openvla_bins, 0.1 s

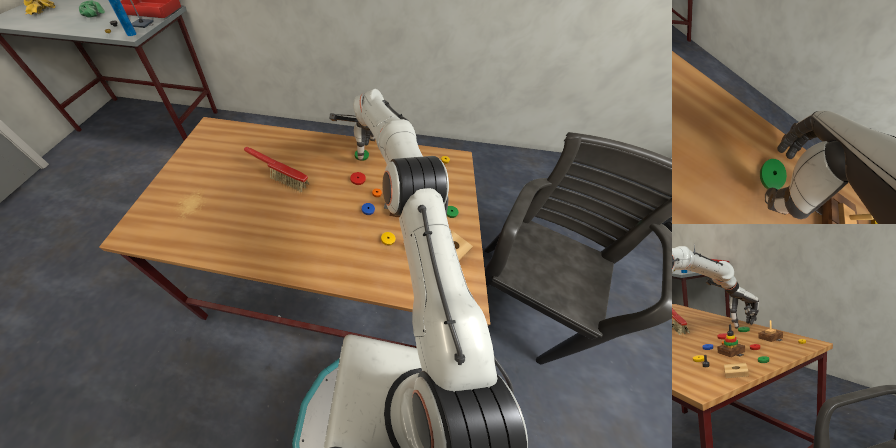R 103 -299 1111, 0 58 82, 18 -80 57, 66, tips 21 23 177, 34 110 178, 9 110 178, -14 57 93, -30 56 84. Base. Head 12 54. Camera 772, 0 -58 -81

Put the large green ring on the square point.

128 128 128 128 128 128 124 128 128 128 128 128 128 128 128 128 128 128 128 128 128 128 128 128 128 128 128
